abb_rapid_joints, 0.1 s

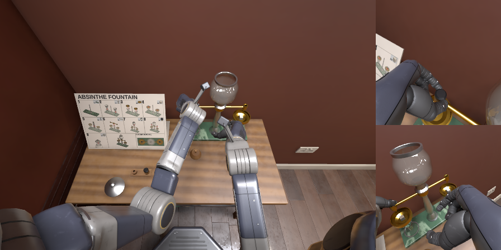R joints 51 -17 -61 117 -27 -53 72, 480 -120 293, 54 45 -71, 64 -77 0, 26, tips 15 18 124, 15 76 125, 6 43 74, -10 40 66, -22 39 60. L joints -45 37 27 60 -47 -49 97, 659 -28 243, 50 -44 -74, -65 -76 2, 9, tips 15 -29 124, 15 -63 126, 6 -45 63, -10 -43 56, -22 -42 51. Torso joints 803. Base. Head 0 54. Camera 106 0 835, 59 0 -81, 0 -100 0
T_ROB_R: MoveAbsJ [51.1,-17.0,-61.0,117.1,-26.8,-53.5,71.8], vmax, fine, tool0;
T_ROB_R: g_MoveTo 26.1;
T_ROB_R: Set_thumb [14.9,18.3,124.2];
T_ROB_R: Set_index [15.2,75.5,125.3];
T_ROB_R: Set_middle [6.0,43.2,74.1];
T_ROB_R: Set_ring [-9.9,40.2,66.3];
T_ROB_R: Set_little [-21.6,39.3,59.6];
T_ROB_L: MoveAbsJ [-44.6,36.6,27.0,60.1,-46.8,-48.6,97.4], vmax, fine, tool0;
T_ROB_L: g_MoveTo 9.4;
T_ROB_L: Set_thumb [14.8,-29.3,123.9];
T_ROB_L: Set_index [15.2,-62.7,125.7];
T_ROB_L: Set_middle [6.4,-44.8,62.9];
T_ROB_L: Set_ring [-10.4,-42.8,55.6];
T_ROB_L: Set_little [-22.0,-41.6,50.7];
Set_torso [803.0];
Set_base [0.0,0.0,0.0];
Set_head [0.1,53.9];

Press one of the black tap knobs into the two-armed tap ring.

T_ROB_R: g_MoveTo 26.3;
T_ROB_R: Set_thumb [15.0,18.1,124.2];
T_ROB_R: Set_index [15.1,74.8,125.3];
T_ROB_R: Set_middle [6.4,43.2,74.3];
T_ROB_R: Set_ring [-10.0,40.3,66.6];
T_ROB_R: Set_little [-20.7,38.7,58.8];
T_ROB_L: g_MoveTo 12.2;
T_ROB_L: Set_thumb [14.8,-26.8,123.9];
T_ROB_L: Set_index [15.2,-65.3,125.7];
T_ROB_L: Set_middle [6.4,-44.9,63.0];
T_ROB_L: Set_ring [-10.6,-43.1,55.3];
T_ROB_L: Set_little [-21.3,-40.8,51.4];
Set_base [0.0,-0.1,0.0];
Set_head [0.3,53.9];
